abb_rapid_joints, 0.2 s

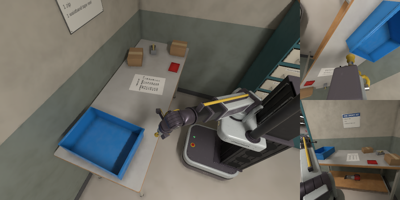R joints -47 109 74 74 -13 -93 -100, 526 441 220, 35 5 -93, 55 80 25, 40. Torso joints 552. Camera 446 760 943, 21 -58 -79, -94 -34 0
MoveAbsJ [-46.6,109.4,74.3,74.3,-12.8,-92.7,-99.6], vmax, fine, tool0;
g_MoveTo 40.0;
Set_torso [551.6];

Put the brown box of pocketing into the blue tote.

MoveAbsJ [-45.5,109.4,73.0,73.0,-12.8,-92.7,-99.7], vmax, fine, tool0;
